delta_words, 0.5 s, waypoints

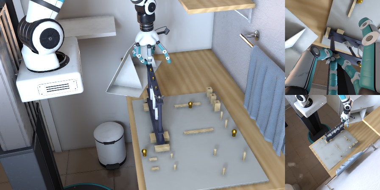R -9 643 1247, 0 100 0, -47 0 -88, 15, tips 0 -15 145, 89 -29 145, 10 12 146, -7 14 146, -90 -29 145. Camera 1635, -3 55 83, 100 6 0

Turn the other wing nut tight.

R up 1 ccw 57 open 29t500486501i520493487m510515500r490509501l481494487
